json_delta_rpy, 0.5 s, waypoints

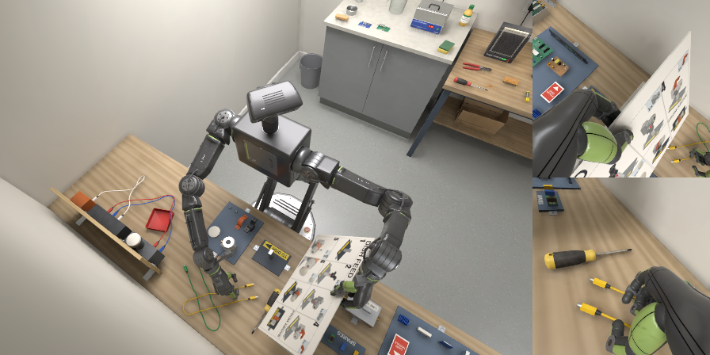R 532 154 38, -33 28 -90, 68 73 -2, 14, tips 18 26 106, 17 67 108, 6 43 74, -10 40 66, -21 39 59. L 414 502 405, 22 -66 -72, -49 -71 50, 0, tips 22 -46 121, 23 -59 124, 6 -52 122, -10 -43 56, -22 -42 51. Base. Camera 650 471 1364, -41 -34 -85, -57 82 -5

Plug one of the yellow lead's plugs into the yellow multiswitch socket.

{"right": {"position": {"x": -27.7, "y": 29.7, "z": -36.4}, "rotation": {"roll": 0.2, "pitch": -0.3, "yaw": -0.5}, "grip": 0.15, "thumb": {"thumb_x": 0.0, "thumb_y": -0.1, "thumb_z": 0.0}, "index": {"index_x": -0.1, "index_y": -0.2, "index_z": 0.0}, "middle": {"middle_x": 0.0, "middle_y": 0.0, "middle_z": -0.2}, "ring": {"ring_x": 0.0, "ring_y": 0.1, "ring_z": 0.1}, "little": {"little_x": 0.3, "little_y": 0.0, "little_z": 0.0}}, "left": {"position": {"x": -0.1, "y": 1.5, "z": 0.0}, "rotation": {"roll": -0.4, "pitch": 0.1, "yaw": 0.0}, "thumb": {"thumb_x": -3.4, "thumb_y": -40.5, "thumb_z": -33.4}, "index": {"index_x": -3.6, "index_y": 25.8, "index_z": -13.9}, "middle": {"middle_x": -2.1, "middle_y": 17.6, "middle_z": -11.8}, "ring": {"ring_x": 0.0, "ring_y": -0.6, "ring_z": 0.4}, "little": {"little_x": 0.6, "little_y": 0.8, "little_z": 0.7}}, "base": {"forward": -0.1, "left": -0.2, "turn_left": 0.0}}
